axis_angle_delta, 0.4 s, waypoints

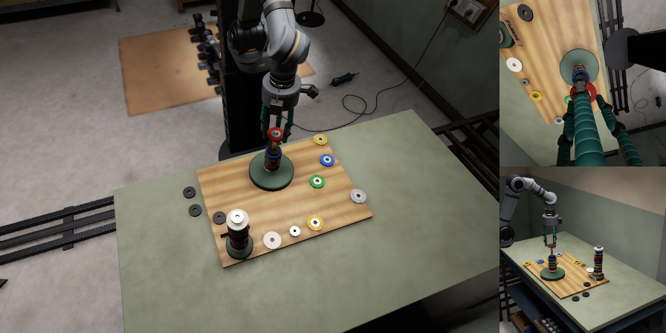R 494 -103 245, 1 0 -100, -90 -44 -1, 56. Base. Camera 1012 -372 914, -53 19 -83, 33 94 0

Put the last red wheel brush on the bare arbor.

position: 0.0 0.0 -0.8; gripper: 5.0
